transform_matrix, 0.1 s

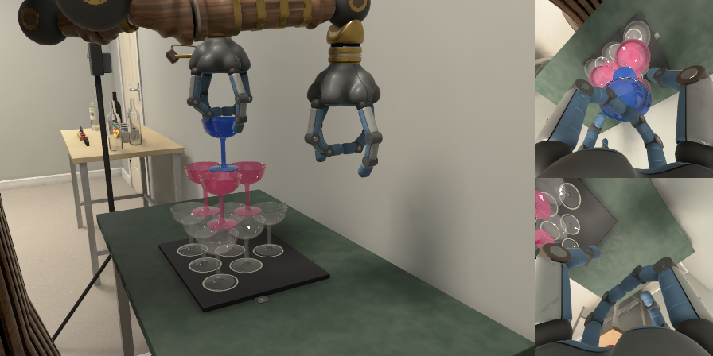R 584 -304 298, 0 0 -100, 0 -100 0, 115, tips 0 -67 179, 8 0 149, 0 67 179, -8 0 148. L 445 -42 352, 0 0 -100, -13 99 0, 115, tips 0 67 179, 8 0 148, 0 -67 179, -8 0 149. Base. Camera 78 -973 486, 44 86 -26, 89 -46 -1
right matrix: 1.000 0.003 -0.002 0.584 0.003 -1.000 0.000 -0.304 -0.002 0.000 -1.000 0.298; gripper: 0.115; thumb: 0.000 -0.067 0.179; index: 0.008 0.000 0.149; middle: 0.000 0.067 0.179; ring: -0.008 0.000 0.148
left matrix: -0.991 -0.131 -0.002 0.445 -0.131 0.991 -0.001 -0.042 0.002 -0.001 -1.000 0.352; gripper: 0.115; thumb: 0.000 0.067 0.179; index: 0.008 0.000 0.148; middle: 0.000 -0.067 0.179; ring: -0.008 0.000 0.149
base: 0.000 0.000 0.000

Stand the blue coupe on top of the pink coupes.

right matrix: 1.000 0.003 -0.002 0.584 0.003 -1.000 -0.001 -0.304 -0.002 0.001 -1.000 0.298; gripper: 0.114; index: 0.000 0.000 0.142; ring: -0.002 0.000 0.143
left matrix: -0.991 -0.131 -0.002 0.445 -0.131 0.991 -0.001 -0.039 0.002 -0.001 -1.000 0.363; gripper: 0.114; index: 0.002 0.000 0.142; middle: 0.000 -0.068 0.180; ring: 0.000 0.000 0.142
